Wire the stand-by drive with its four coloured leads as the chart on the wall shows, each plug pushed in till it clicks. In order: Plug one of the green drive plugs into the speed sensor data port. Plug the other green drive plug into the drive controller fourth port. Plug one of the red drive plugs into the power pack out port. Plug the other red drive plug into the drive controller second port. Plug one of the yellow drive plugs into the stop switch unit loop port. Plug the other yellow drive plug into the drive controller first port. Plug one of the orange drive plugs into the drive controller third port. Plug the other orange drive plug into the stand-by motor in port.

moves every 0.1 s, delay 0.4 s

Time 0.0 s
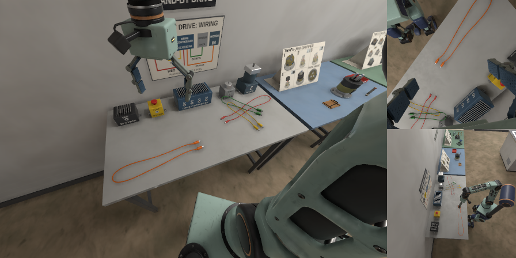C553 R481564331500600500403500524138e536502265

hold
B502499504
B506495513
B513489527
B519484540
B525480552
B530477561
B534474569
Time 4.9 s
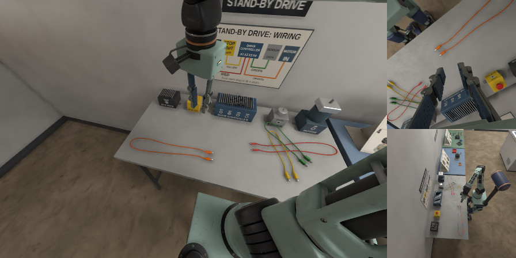C553 R511575331505600507419500558031e568505264

R552517499502518496500
R552518499502518496500
R553518499501519496500
R552517499501519495500
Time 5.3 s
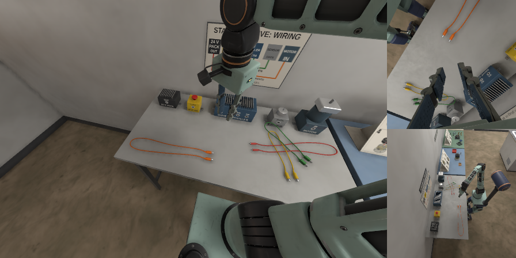C553 R534583330511599509438499579031e581509257

R552517499501518495500
R552518498501518495500e491496489
R552518499501519496500e486493494
R552517499501519495500
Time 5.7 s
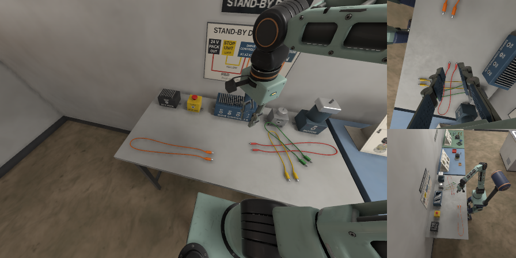C553 R556590330518598507462500593031e586511249

R551517499500518495500
R552518499500518495500
R551518500500518495500e495497516
R551518500500518495500e505502519
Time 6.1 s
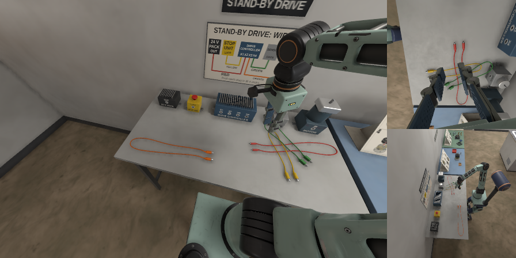C553 R579598329525597502490501599031e583510245

R550519500500518496500e514507521
R547521499499518496500e521512521
R544523499499518495500e525516522
R541525499499518495500e527519522
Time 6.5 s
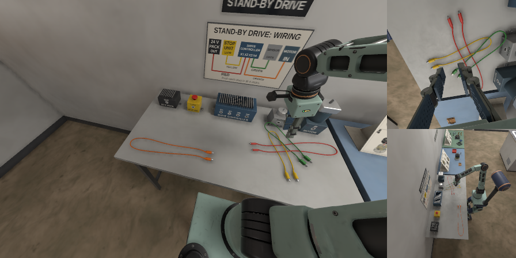C553 R601606328531595494517501598031e580508249

R538527500498518496500e527522524
R535529500498518496500e526524525
R532531500498518496500e525526525
R531533499497519496500e524529525
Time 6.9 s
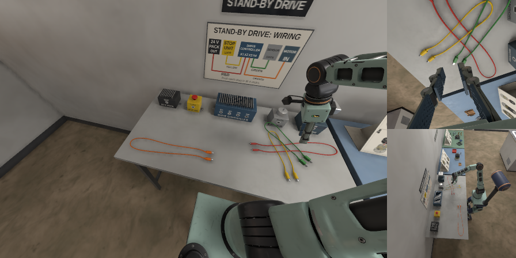C553 R621615327533593483544501590031e589514259

R529535500497518496500e522531526
R527535500497518496500e520532525
R524533499497517497500e518532522
R521528500498514497500e514529518
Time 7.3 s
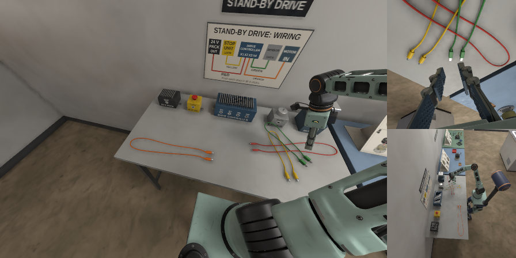C552 R636628327531590471567501574031e601524269

R515520500499510498500
R509512500499506499500
R504506500
R501502501500500499500
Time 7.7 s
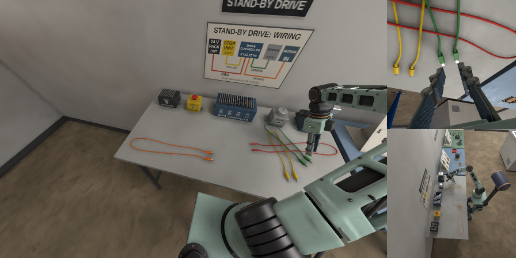C553 R648642326525588459584501554031e610538280

hold
hold
R501506500501497500500
R501514500501495500500
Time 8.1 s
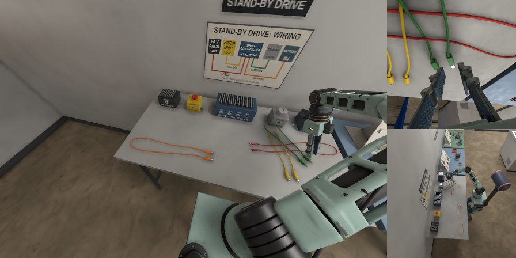C553 R651647326523587455588501547031e613545284

R501518499
R500518500500498500500
R500514500
R500509500
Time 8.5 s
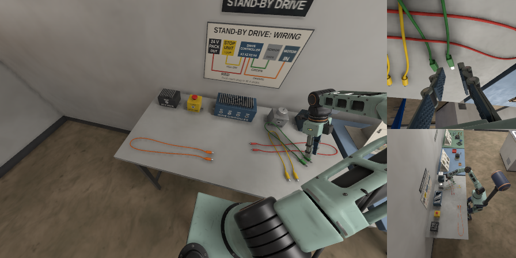C553 R652648326525587457587500550031e613545284

R500505500
Re503503499
hold
hold
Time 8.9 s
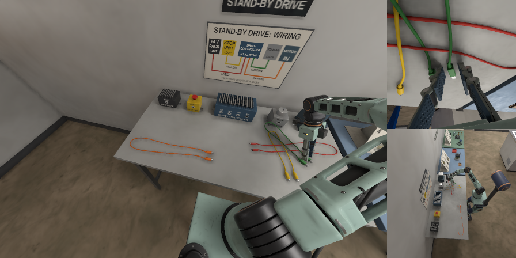C553 R652655326526587457585500552031e614548285

R500501500500500500490
R500500500500500500490
R500500500500500500490
R500500500500500500476
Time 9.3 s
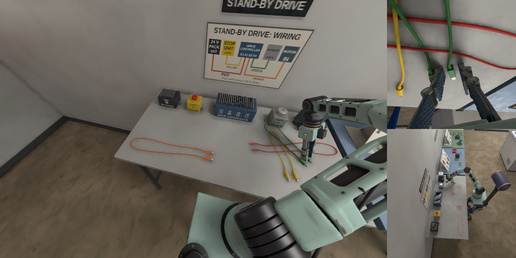C552 R652656326526587457585500552031e615549285

hold
R500500500
hold
hold
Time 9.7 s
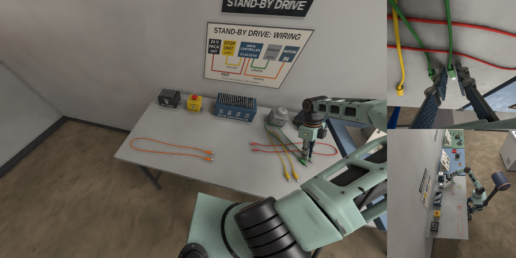C553 R652656326526587457585500552019e614549285

hold
R500486500500497500500
R500473501500492500500
R500469504501484500500e491476485
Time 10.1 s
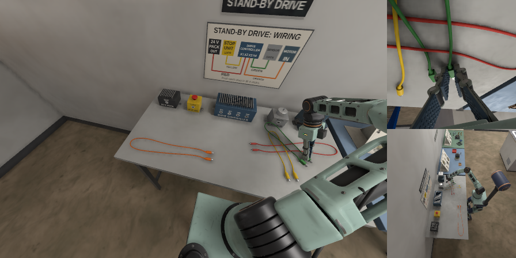C553 R652656326526587457585500552012e614549285

R501475506500477500500e491478484
R502480508500474500500e491479484
R501486509500474500500e492482484
R501490509500474500500e493484483
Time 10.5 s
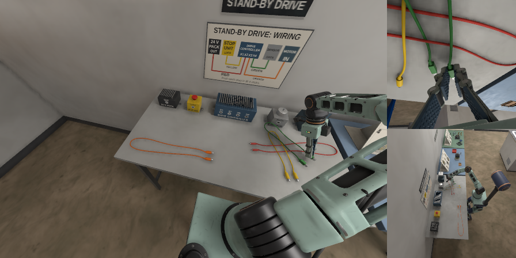C552 R652648327529587460581500559012e613545283

R500491509500473500500e494485482
R500492509500473500500e495486481
R501493509501474500500e495488480
R501495509501474500500e496490480
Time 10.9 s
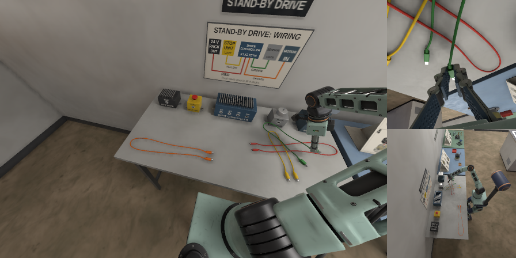C553 R652641330542587474552500585012e609535276

R500495509501473500500e497492479
R500495510501474500500e498494479
R500495509500474500500e499496478
R500496509500473500500e500497478
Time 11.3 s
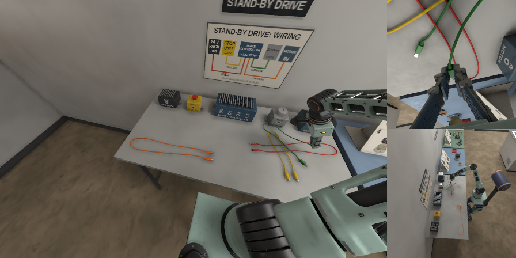C553 R652638334549587493515500599012e607530268

R500497509502473500500e502500476
R500497509506475503500e506505468
R500497508510477506500e512513458
R501497507513479509500e520526451
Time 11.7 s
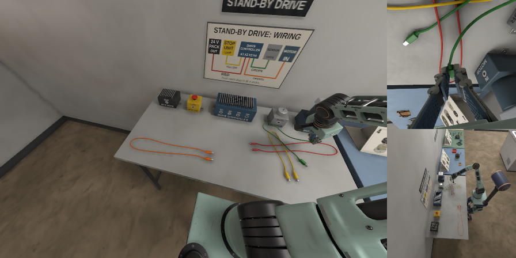C553 R652636338548587512475500597012e606527259

R501498507514479510500e527544446
R502498507514480511500e532563446
R501498506513480512500
R501498506511480514500
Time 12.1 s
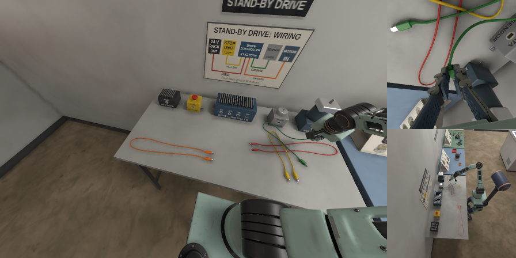C553 R652635342534587536443489581012e608529246

R500500507510480514500
R499502507509479515500
R498502507507479516500
R497502507507483518500
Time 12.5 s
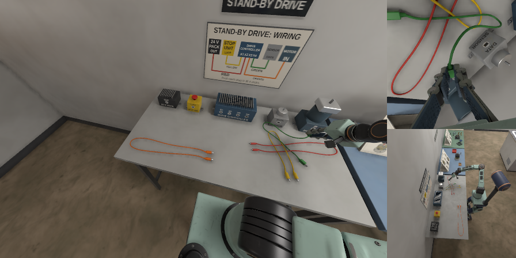C552 R652634345505581558426464557012e621553225

R497502508507488520500
R498502508506493523500e507537535
R499501510506497525500e503537533
R499502510506500525500
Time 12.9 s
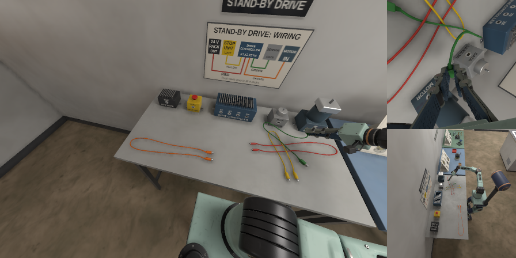C553 R651634348467570563425440527012e629581226

R499502510506501525500
R499502510506501525500
R499501509505501525500
R500501507504501521500
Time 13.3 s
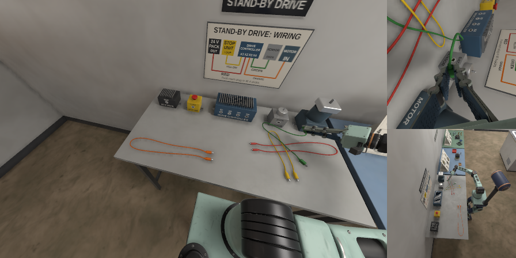C553 R651634351441547565449415514012e632598241

R500501506504500516500
R500500505503500510500
R500500503501500506500
R500500501500500503500
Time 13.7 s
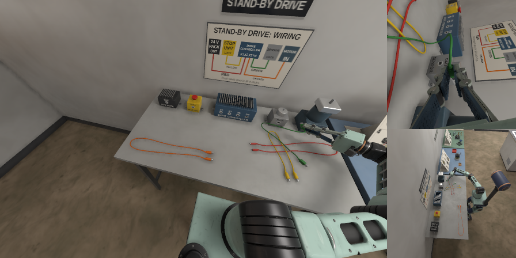C553 R651634355430517569483402507012e631610253

hold
hold
hold
R493505503
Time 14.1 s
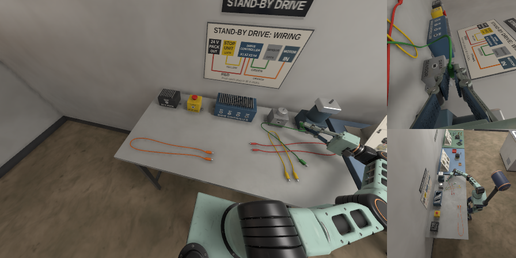C553 R651634357428505569497400504012e629615261

R485512507
R479518510
R475521512e498509486
R474522512e500503488
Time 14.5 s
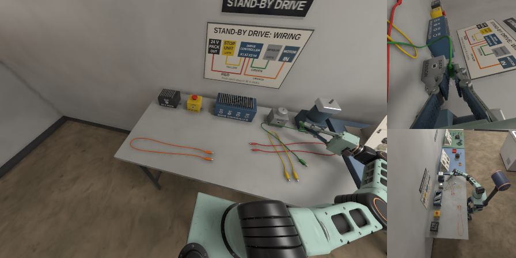C553 R651634357428505569497400504012e629615262

R475522512e500500492
R479519511e501497498
R485515510e500497502
R493508510e499499506
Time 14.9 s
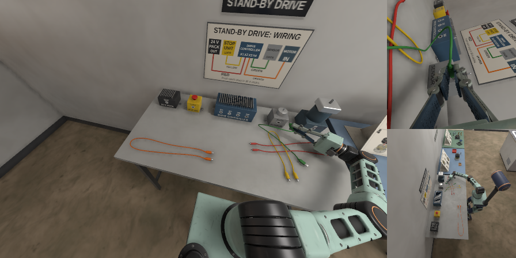C553 R641642362428505569497400504012e628619257

R498503510e499500509
R501501509e499498510
R502500508500501500500e499500507
R502500510
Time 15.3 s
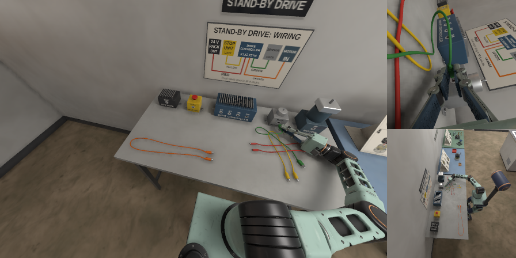C553 R633650366428505569497400504012e628619255

R503500514501503500500
R503501517
R504501521500505500500
R505501524
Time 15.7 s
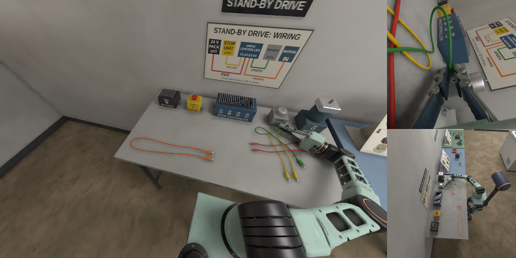C552 R633650369428505569497400504012e628618260

R505501526
R505501527
hold
hold
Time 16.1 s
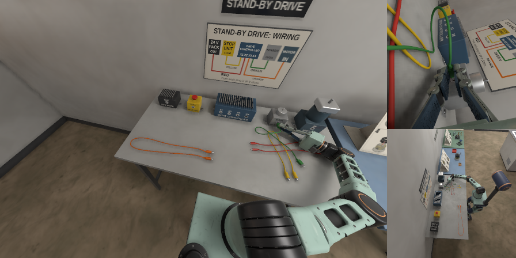C552 R633650371426505567497400504012e628619264

hold
hold
hold
R496500513500503500500
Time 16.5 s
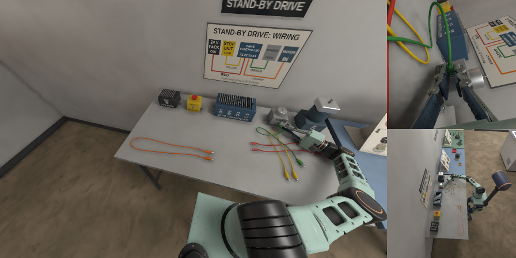C552 R635650372428505569497400504012e627619266

R495500507500502500500
R493500501
R492500496501501500500
R493500490
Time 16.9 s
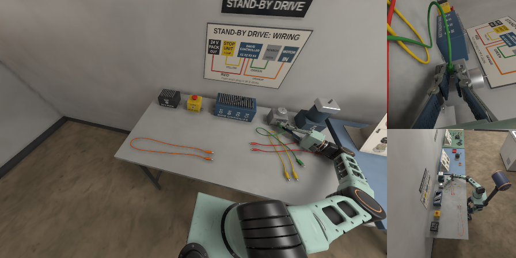C552 R635650372427505569497400504012e627619267

R497499486
R500493486
R502486488
R506476490
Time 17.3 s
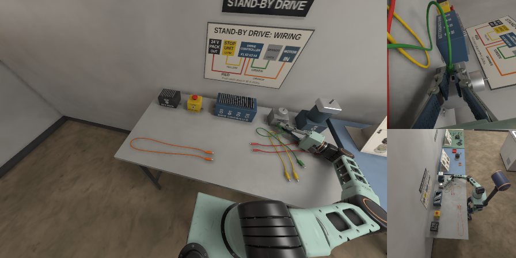C553 R633650370429505570497400504012e628618259

R508468492
R508465493
R508467493e504485493
R507475494e502491495
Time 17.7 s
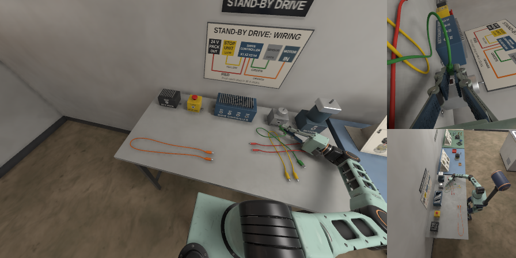C553 R633646364429505570497400504012e629617252

R505483496
R502492499
hold
hold
